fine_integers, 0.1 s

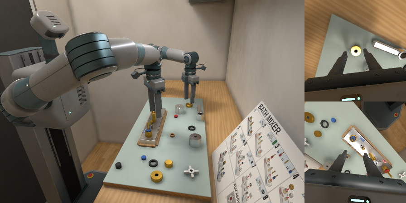R 522 26 157, 1 1 -100, -61 79 0, 60. L 653 378 69, 0 0 -100, 57 -82 0, 60. Base. Camera 713 -699 556, -25 87 -42, 97 25 -5
52169,2567,15681,-10058,29677,102,5971,65341,37818,6940,29957,9443,-61,5978,0,0,0

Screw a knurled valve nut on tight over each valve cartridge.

53683,-4299,15499,-18755,25127,-14,5970,65334,37718,6784,29942,9433,-29,5978,-4,3,-4
